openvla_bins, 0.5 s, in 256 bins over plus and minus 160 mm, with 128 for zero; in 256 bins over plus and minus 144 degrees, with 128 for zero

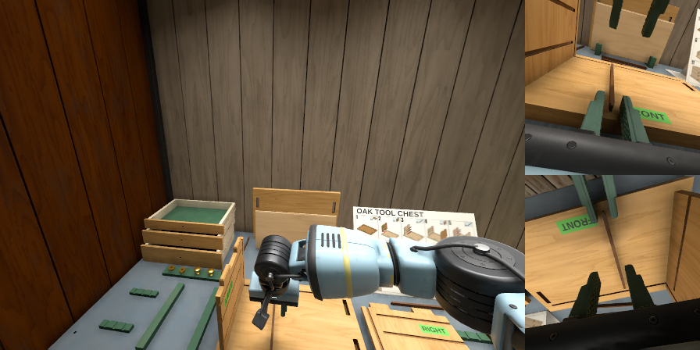R 30 346 531, 3 85 53, -99 -5 13, 34. L 19 453 506, 13 -23 96, 99 4 -13, 22. Base. Head -4 17. Camera 618, 0 -96 -29

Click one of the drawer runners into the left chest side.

124 149 137 128 127 128 80 125 132 109 128 128 128 51 128 128 128 128 128
